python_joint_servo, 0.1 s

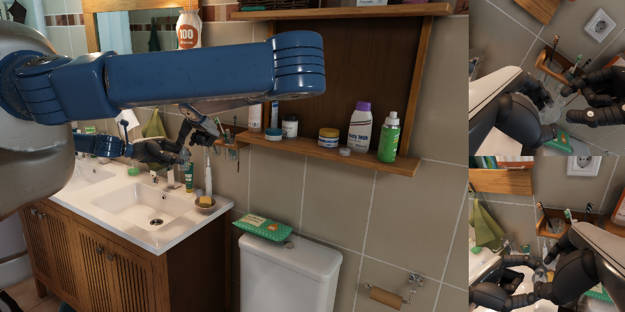R joints 106 61 -121 135 39 -39 112, 599 -108 1176, -1 57 -82, 100 1 0, 25, tips 21 34 177, 22 100 178, 9 62 105, -14 58 93, -31 56 84. L joints 43 39 -82 130 -20 -57 152, 597 -88 1116, 32 -89 -34, -94 -34 1, 34, tips 21 -39 176, 34 -94 177, 9 -95 177, -14 -61 80, -31 -59 73. Torso joints 549. Camera -259 -927 1544, 77 54 -33, 58 -82 1
right.servo_j([1.848, 1.070, -2.105, 2.364, 0.678, -0.675, 1.950])
right.gripper.move(0.025)
right.move_thumb(0.021, 0.034, 0.177)
right.move_index(0.022, 0.100, 0.178)
right.move_middle(0.009, 0.062, 0.105)
right.move_ring(-0.014, 0.058, 0.093)
right.move_little(-0.031, 0.056, 0.084)
left.servo_j([0.754, 0.687, -1.429, 2.262, -0.347, -1.001, 2.647])
left.gripper.move(0.034)
left.move_thumb(0.021, -0.039, 0.176)
left.move_index(0.034, -0.094, 0.177)
left.move_middle(0.009, -0.095, 0.177)
left.move_ring(-0.014, -0.061, 0.080)
left.move_little(-0.031, -0.059, 0.073)
torso.move(0.549)

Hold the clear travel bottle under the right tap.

right.servo_j([2.010, 1.004, -2.173, 2.342, 0.878, -0.671, 1.751])
right.gripper.move(0.026)
right.move_thumb(0.022, 0.034, 0.177)
right.move_index(0.022, 0.099, 0.178)
right.move_middle(0.008, 0.061, 0.105)
right.move_ring(-0.014, 0.057, 0.094)
right.move_little(-0.030, 0.056, 0.084)
left.servo_j([0.755, 0.688, -1.428, 2.263, -0.345, -1.001, 2.647])
left.gripper.move(0.019)
left.move_thumb(0.023, -0.061, 0.170)
left.move_index(0.032, -0.083, 0.174)
left.move_middle(0.009, -0.084, 0.174)
left.move_little(-0.030, -0.059, 0.073)
